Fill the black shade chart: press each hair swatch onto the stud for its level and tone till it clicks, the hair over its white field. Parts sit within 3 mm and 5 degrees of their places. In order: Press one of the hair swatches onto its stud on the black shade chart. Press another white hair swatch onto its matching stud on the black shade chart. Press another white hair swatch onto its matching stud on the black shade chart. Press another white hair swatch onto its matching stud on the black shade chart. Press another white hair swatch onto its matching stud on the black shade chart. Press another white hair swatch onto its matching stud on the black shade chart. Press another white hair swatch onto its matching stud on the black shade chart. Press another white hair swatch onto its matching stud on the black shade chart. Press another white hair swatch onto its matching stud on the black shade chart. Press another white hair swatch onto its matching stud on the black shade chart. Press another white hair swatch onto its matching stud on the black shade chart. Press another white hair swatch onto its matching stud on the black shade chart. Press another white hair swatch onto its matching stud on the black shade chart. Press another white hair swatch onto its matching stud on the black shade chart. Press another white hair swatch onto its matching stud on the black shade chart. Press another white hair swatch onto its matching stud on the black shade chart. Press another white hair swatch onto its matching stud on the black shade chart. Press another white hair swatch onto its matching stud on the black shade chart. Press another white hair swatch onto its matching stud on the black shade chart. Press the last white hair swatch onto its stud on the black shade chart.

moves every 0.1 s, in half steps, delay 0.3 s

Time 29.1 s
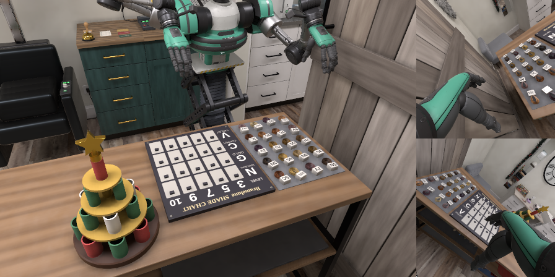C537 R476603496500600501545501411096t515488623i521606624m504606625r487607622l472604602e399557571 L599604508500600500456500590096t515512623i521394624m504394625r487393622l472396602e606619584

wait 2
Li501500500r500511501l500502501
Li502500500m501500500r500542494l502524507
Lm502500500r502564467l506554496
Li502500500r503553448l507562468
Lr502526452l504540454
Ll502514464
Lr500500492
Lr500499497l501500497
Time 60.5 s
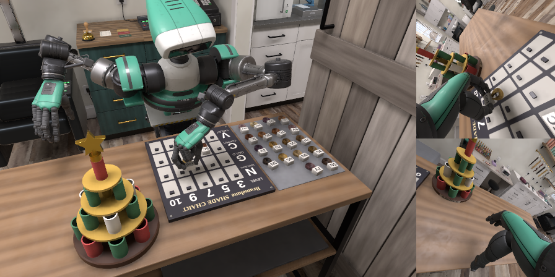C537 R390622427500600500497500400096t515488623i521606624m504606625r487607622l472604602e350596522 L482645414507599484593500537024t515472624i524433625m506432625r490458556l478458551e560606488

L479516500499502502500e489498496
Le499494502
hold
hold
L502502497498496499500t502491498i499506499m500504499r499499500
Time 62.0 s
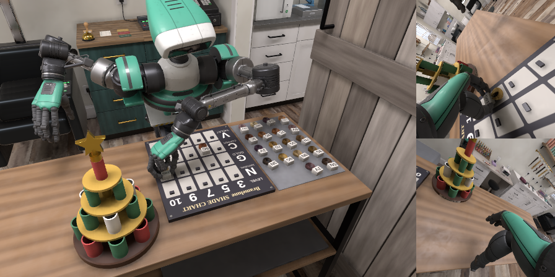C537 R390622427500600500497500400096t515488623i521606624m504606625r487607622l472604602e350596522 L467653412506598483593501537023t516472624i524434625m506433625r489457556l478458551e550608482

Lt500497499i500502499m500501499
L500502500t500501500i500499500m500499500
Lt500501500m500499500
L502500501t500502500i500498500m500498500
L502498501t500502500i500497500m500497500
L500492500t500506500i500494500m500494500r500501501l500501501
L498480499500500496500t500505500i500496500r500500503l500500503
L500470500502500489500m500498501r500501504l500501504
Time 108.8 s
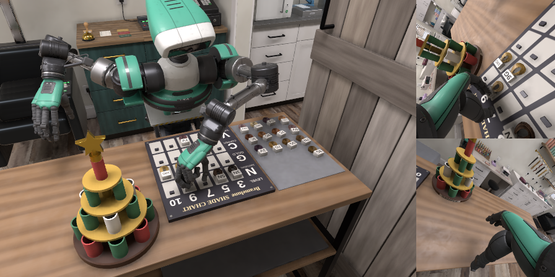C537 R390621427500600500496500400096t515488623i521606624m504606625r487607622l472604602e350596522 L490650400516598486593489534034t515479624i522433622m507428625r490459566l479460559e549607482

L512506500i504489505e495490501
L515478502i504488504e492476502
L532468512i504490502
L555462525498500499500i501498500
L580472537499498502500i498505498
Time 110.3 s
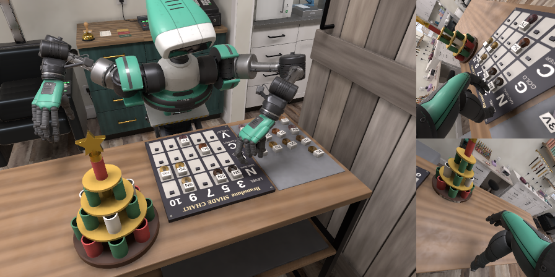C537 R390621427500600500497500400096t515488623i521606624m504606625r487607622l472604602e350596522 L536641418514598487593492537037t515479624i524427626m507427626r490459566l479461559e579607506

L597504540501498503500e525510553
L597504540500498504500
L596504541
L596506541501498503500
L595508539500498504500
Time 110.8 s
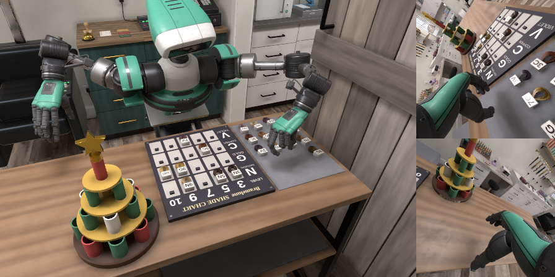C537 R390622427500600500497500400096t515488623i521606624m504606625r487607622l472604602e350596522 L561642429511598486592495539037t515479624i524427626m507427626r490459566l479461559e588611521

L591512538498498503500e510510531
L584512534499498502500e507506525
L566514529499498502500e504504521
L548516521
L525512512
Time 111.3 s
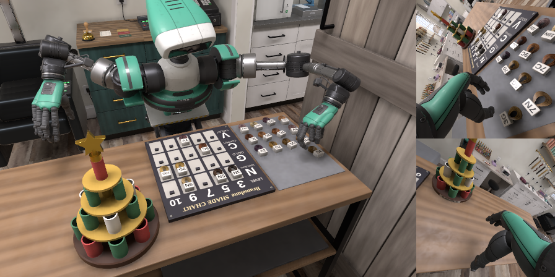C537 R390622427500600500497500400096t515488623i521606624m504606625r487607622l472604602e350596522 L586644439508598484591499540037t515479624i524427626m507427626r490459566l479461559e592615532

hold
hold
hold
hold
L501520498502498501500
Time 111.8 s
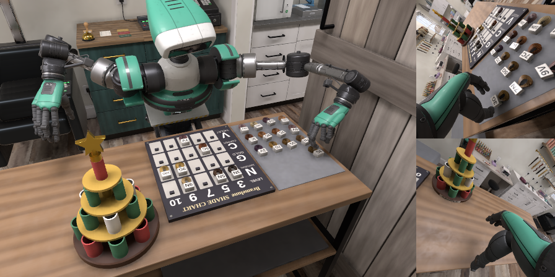C537 R390622427500600500497500400096t515488623i521606624m504606625r487607622l472604602e350596522 L595647443507598484591500541037t515479624i524427626m507427626r490459566l479461559e592616535

L502540497t500498500i500503500m500504500
L501544498t500496500i500505500m500506500
L500534500t500496500i500506500
L500518500t500496500i500506500m500506500
Lt500496500i500505500
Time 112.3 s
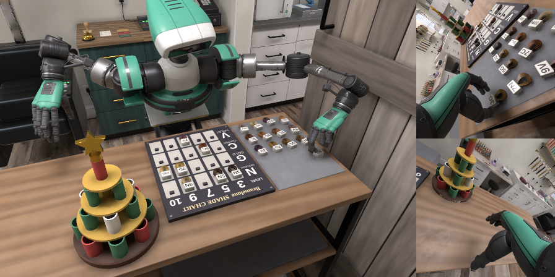C537 R390622427500600500497500400096t515488623i521606624m504606625r487607622l472604602e350596522 L595652442507599485591500542035t515479624i524428626m507429626r490459566l479461559e593617535

Lt500496500
Lt500497499i500502499m500502499
Lt501493498i499503499m500504498r500500498l500499498
Lt501491498i499504499r500500497l501500497
L500496500i499505499m499505498l501499497
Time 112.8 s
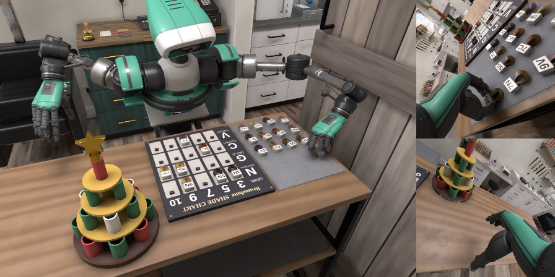C537 R390622427500600500497500400096t515488623i521606624m504606625r487607622l472604602e350596522 L595656442507599485591500542025t515475625i524435626m507435626r490459566l479461559e593618535

L499482502r500500497l501499497
L496466500r500500497
L470460496500502500500t501491498m500504499l500500498
L439464493r500500497l500500498
L412470489500502500500e499486502
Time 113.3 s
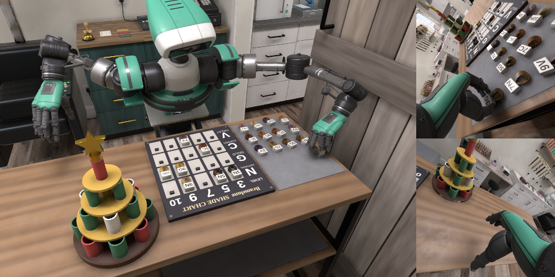C537 R390622427500600500497500400096t515488623i521606624m504606625r487607622l472604602e350596522 L595653442507599484591500542024t515475624i523435626m506436625r490459562l479460556e593618535

L398478485499504502500r500499497l500499498e498486499
L391484486
L389490485500504500500
L389490485r499499498l500499498
L388492486499504502500e493490473
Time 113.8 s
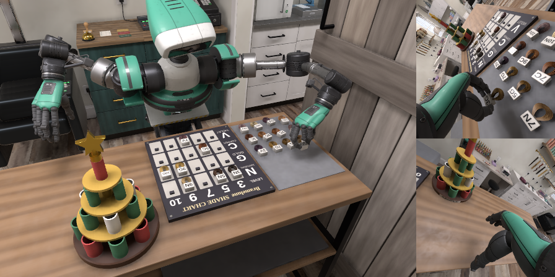C537 R390622427500600500497500400096t515488623i521606624m504606625r487607622l472604602e350596522 L575646440506599484592500540024t515474624i523435626m506436625r491459558l479459553e592615535

L388496486499504502500e490486469
L389498485e487484463
L389502485500502500500e484488456
L391506486500504500500e482488455
L397512487499504502500e478490450
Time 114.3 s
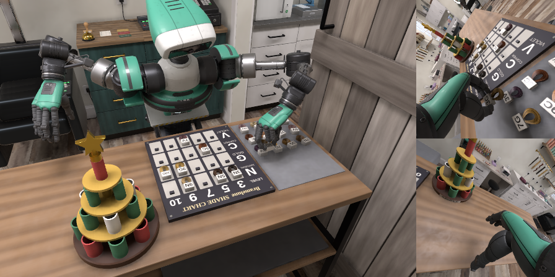C537 R390621427500600500497500400096t515488623i521606624m504606625r487607622l472604602e350597522 L545644436506599484593500537024t515474624i523435626m506436625r490458556l478458551e591613528

L410516488499504502500e480492459
L435520493
L458524497500502500500
L482516499
L496506500
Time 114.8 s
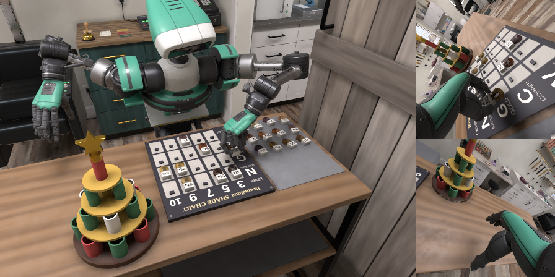C537 R390622427500600500497500400096t515488623i521606624m504606625r487607622l472604602e350596522 L519647432506599484594500534024t515474624i523435626m506436626r490458556l478458551e585609516

hold
hold
L499502497499504502500t500490498r500499500
L498506492499508502500t500486497i500507498m500506498
L496508491500506500500
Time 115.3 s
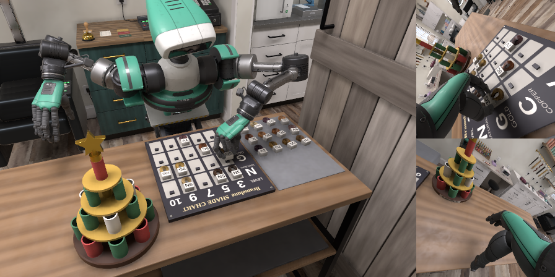C537 R390622427500600500497500400096t515488623i521606624m504606625r487607622l472604602e350596522 L515650432506599484594500534024t515474624i523435626m506436626r490458556l478458551e584610513

L498510492t501485496i499508498m500508497
L498512496
L500514500
hold
hold
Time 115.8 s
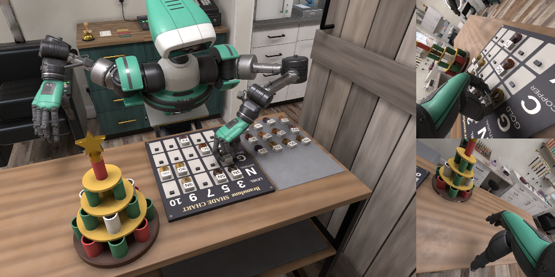C537 R390622427500600500497500400096t515488623i521606624m504606625r487607622l472604602e350596522 L515652430505599484595500530023t514474624i524436625m507436626r490457556l478458551e583611511

hold
Lt502489497i499505498m499506498
Lt500496499i500502499m500502499
L500500500t500501500i500499500m500499500
L500498500t500501500i500499500m500498500
Lt500502500i500498500m500498500
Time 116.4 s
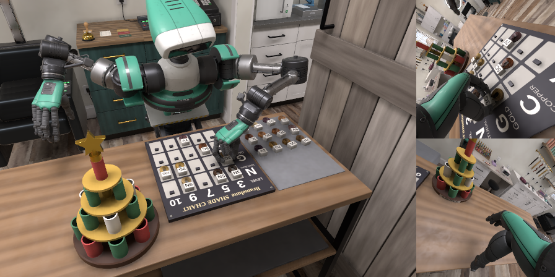C537 R390622427500600500497500400096t515488623i521606624m504606625r487607622l472604602e350596522 L515653430505599484595500530023t514474624i523436625m507436625r490457556l478458551e583612511

L500494500t500502500i500497500m500497500
L500480500500500496500t500505500i500493500m500493500r500501501l500501501
L502468501502500492500t501504500r500503503
L519472499504500489500t501501500r500502506l500501504
L535484499506500485500r500501504l500501503
L534496501504500486500r500500503l501501506e496482500
L522504501503500490500r500500502
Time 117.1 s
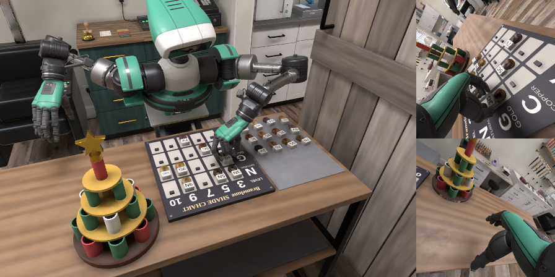C537 R390622427500600500497500400096t515488623i521606624m504606625r487607622l472604602e350596522 L515650430508598484595497530036t514480624i524429625m507429626r490459557l478459551e582610510

L511512502r500500502l501501504
L503520499501500498500r500500502l500500502
L500530500r500500502
L503540499r500500502l500500501
L505540499i501496502r500500502
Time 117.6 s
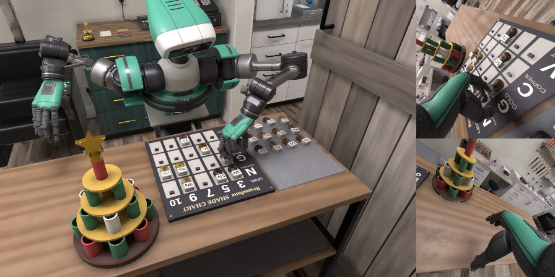C537 R390622427500600500497500400096t515488623i521606624m504606625r487607622l472604602e350597522 L522649430517598488595487530037t515479624i524427625m507427626r490460563l479461558e582607510

L507538500i501494503
Li502492503
Li502490504
L512530500i503489504
L512504500i503487504
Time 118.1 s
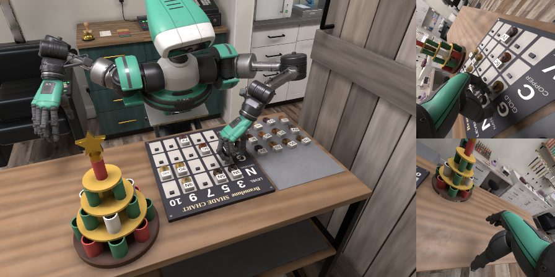C537 R390622427500600500496500400096t515488623i521606624m504606625r487607622l472604602e350596522 L520650430515598486595490530034t515479624i522433623m507427625r490460565l478461559e582609510

L513476501i503487503
L525462512501500498500i503489502e507482520
L543454525496500502500i500499500
L563470539496498507500i499505499
L576490544497498510500i498507498
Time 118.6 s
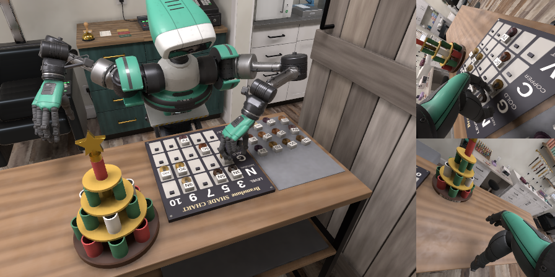C537 R391622426500600500497500400096t515488623i521606624m504606625r487607622l472604602e350597522 L522648430516598488595488530038t515479624i525424627m507427625r490460566l478461559e582608510

L582506542497498510500
L574516540497498510500e527524573
L554522531498498508500i500501500e517516558
L535524520499498506500
L517516510
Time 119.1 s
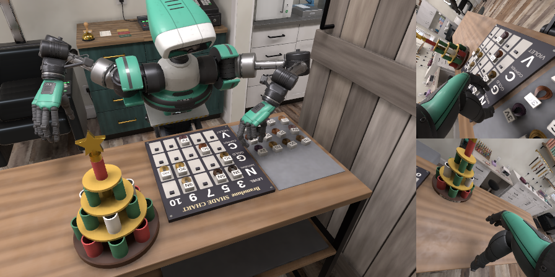C537 R390621427500600500497500400096t515488623i521606624m504606625r487607622l472604602e350596522 L539643439510598485595495531037t515479624i524426625m507427625r490460566l478461559e590611526

L505510503
L501502498500500500500
hold
L500502500
L498520499
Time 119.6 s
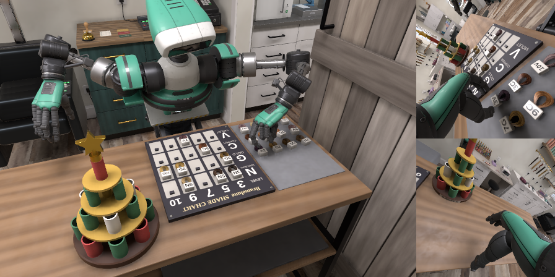C537 R390622427500600500497500400096t515488623i521606624m504606625r487607622l472604602e350596523 L547647444505598483595500533037t515479624i524427625m507427625r490460566l478461559e592614535

L498540499t500498500i500503500m500503500
L498542499t500496500i500505500m500505500
L500532500i500505500m500505500
L500518500t500496500i500505500m500506500
Lt500497500i500505500m500505500
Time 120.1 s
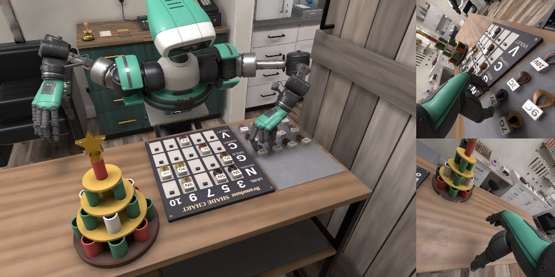C537 R390621427500600500497500400096t515488623i521606624m504606625r487607622l472604602e350596523 L547651444505598483595500533036t515479624i524428625m507428625r490460566l478461559e592615535

Lt500497500
Li500501499m500501499
Lt501493499i499502499m499502499r500500498l501500498
Lt501491498i499503499m499503498r500500497
L500496500t501491498i499505499m500505499l501500497
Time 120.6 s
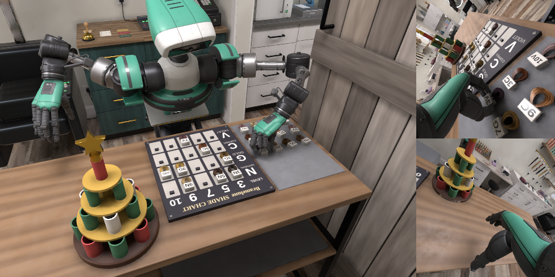C537 R390621427500600500497500400096t515488623i521606624m504606625r487607622l472604602e350596523 L547656444505598483594501533025t515475624i524435626m507435626r490460566l478461559e593617535

L500482500r500500497
L496466502r500500497l501500497
L477460512t500492498
L455460522r500500497l500500498
L433468533l500500498
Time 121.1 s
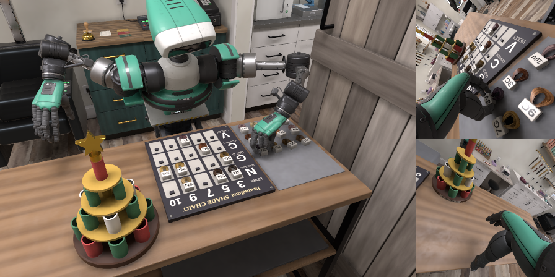C537 R390622427500600500497500400096t515488623i521606624m504606625r487607622l472604602e350596523 L547654444505598483595501533024t515474624i524434625m507435626r490460563l479461557e593617535

L420476539500498500500e500482507
L412484541r500499498l500499498
L411490543
L410494545
L412502544r500499499l500499499
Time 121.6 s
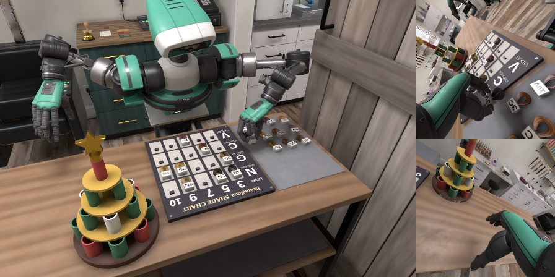C537 R390622427500600500497500400096t515488623i521606624m504606625r487607622l472604602e350596522 L534646450506598483594500533024t515474624i524435625m507435626r490460559l479461553e592613536

L417510540
L427516534e495484481
L449524524r499499499l500499499
L470526515
L486520508
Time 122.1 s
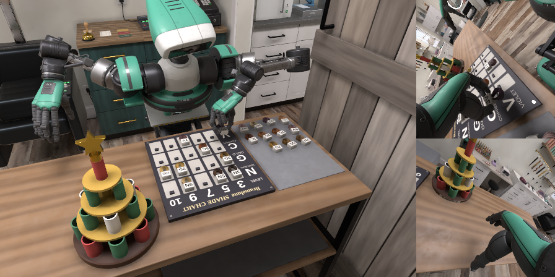C537 R390621427500600500497500400096t515488623i521606624m504606625r487607622l472604602e350597522 L511645461506598483594500534024t515474624i524435625m507435626r490459557l478459552e591610532

hold
hold
hold
L501500498t501487497i499506499m499507497r500499500
L500504496500502500500t501486497
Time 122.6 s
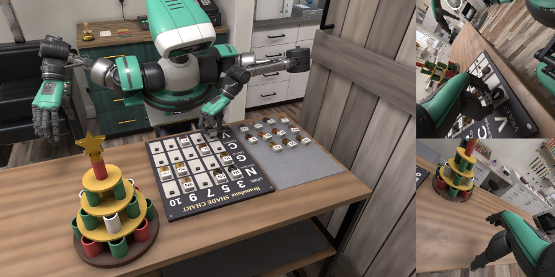C537 R390622427500600500497500400096t515488623i521606624m504606625r487607622l472604602e350596522 L503650465506598483594500534024t515474624i524435625m507435626r490458556l478458551e590609529

L498508492t501485496i499507498m499508497
L498510492
L500512496
L500512500
L500508500
L500504500
